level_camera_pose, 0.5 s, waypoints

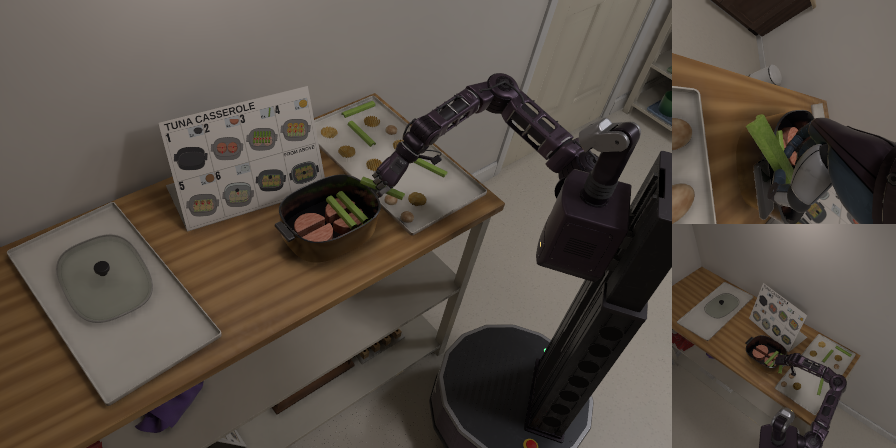R 202 1286 1294, -40 88 24, -43 5 -90, 9, tips 14 24 91, 15 53 91, 5 38 53, -9 36 47, -19 35 43. Base. Camera 1398, 5 74 67, 100 -6 0
R551821573460588524457505410009t500500500i500500500m500500500r500500500l500500500 B500500500

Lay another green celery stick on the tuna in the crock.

R522821564479587544419509442000t500508497i502490496m500500501l501500500
